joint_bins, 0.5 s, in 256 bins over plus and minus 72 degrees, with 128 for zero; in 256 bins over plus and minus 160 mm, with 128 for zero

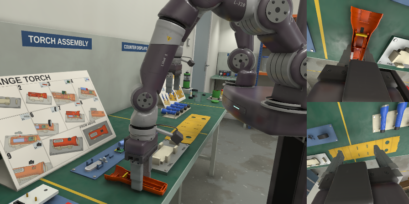R joints 24 6 23 119 -1 32 1, 334 -310 179, 0 -1 -100, -40 -92 1, 94. L joints 9 41 24 96 1 19 -31, 439 244 20, -1 -1 -100, -37 -93 1, 41. Torso joints 731. Base. Camera 408 771 350, 2 -98 -22, -100 -3 5

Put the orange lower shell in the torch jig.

128 128 128 128 128 128 128 255 128 122 127 132 128 132 127 101 128 128 128 128
